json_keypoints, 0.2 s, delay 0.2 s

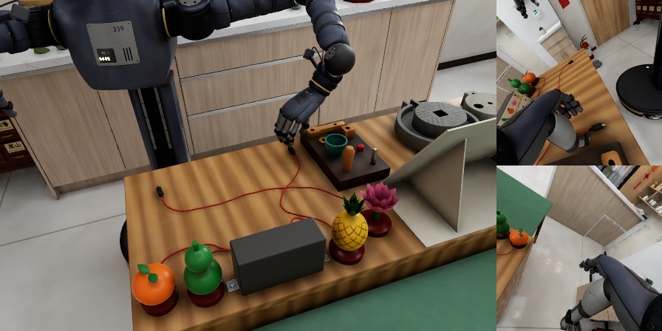R 558 -87 298, 0 0 -100, 100 0 0, 96, tips 15 -12 123, 21 106 124, 4 106 125, -13 107 122, -28 104 102. L 301 476 73, -8 -4 -100, -42 91 -1, 43, tips 15 -18 124, 21 -76 125, 4 -76 125, -13 -76 122, -28 -78 109. Base. Camera 1112 387 629, -78 -4 -63, 1 100 -7
{"right": {"points": [558.0, -87.4, 418.3, 500.0, -87.5, 298.3, 616.0, -87.5, 298.3], "thumb": [14.9, -12.0, 123.1], "index": [21.1, 105.6, 124.2], "middle": [3.9, 106.3, 125.3], "ring": [-12.5, 106.7, 121.6], "little": [-28.2, 104.4, 102.2]}, "left": {"points": [310.2, 480.7, 192.5, 287.9, 504.1, 72.8, 314.3, 447.2, 73.2], "thumb": [15.2, -17.9, 124.4], "index": [20.9, -75.7, 125.3], "middle": [4.1, -75.8, 124.8], "ring": [-12.6, -76.1, 121.6], "little": [-27.5, -77.5, 109.2]}, "base": [0.0, 0.0, 0.000]}

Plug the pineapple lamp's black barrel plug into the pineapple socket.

{"right": {"points": [557.9, -87.6, 418.3, 499.9, -87.7, 298.3, 615.9, -87.7, 298.3]}, "left": {"points": [305.6, 479.8, 189.9, 286.5, 506.8, 70.3, 304.7, 446.8, 70.3], "thumb": [15.3, -17.7, 124.4], "index": [20.5, -75.8, 125.5], "ring": [-12.5, -76.1, 121.5], "little": [-27.5, -77.7, 109.2]}}
